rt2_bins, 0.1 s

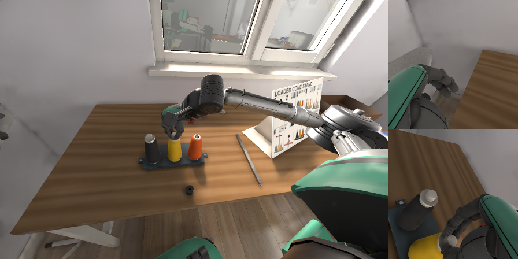R 455 -142 150, 2 1 -100, 93 37 2, 10, tips 15 32 124, 23 55 124, 6 58 125, -10 42 56, -22 42 51. L 520 224 258, 21 -43 -88, -91 -41 -2, 58, tips 15 -10 125, 24 -83 126, 6 -83 126, -10 -40 66, -22 -40 59. Base. Head -28 34. Camera 161 -40 475, 61 -38 -69, -45 -89 9

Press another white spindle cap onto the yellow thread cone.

0 128 128 126 128 128 128 255 128 127 128 128 128 128 128 128 128 128 128 128 128 128 128 128 128 128 128 128 128 100 128 128 128 128 128 128 128 128 128 128 128 128 128 128 128 128 128 128 128 128
